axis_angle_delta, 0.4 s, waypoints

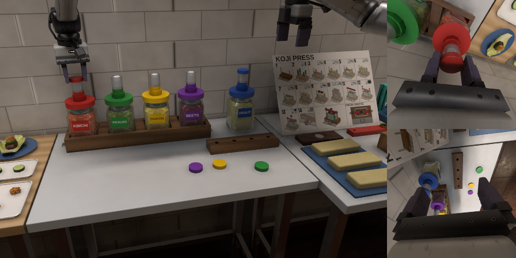R 160 -61 349, -1 1 -100, -98 17 1, 94. L 451 556 237, 1 0 -100, 9 100 0, 42. Base. Camera -560 677 515, 79 -43 -44, -47 -88 0

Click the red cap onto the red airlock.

right position: 0.0 0.0 0.1
left position: 0.0 0.0 0.4; rotation: -0.13 0.93 -0.34 0.3; gripper: 3.3
base: 0.0 0.0 0.0
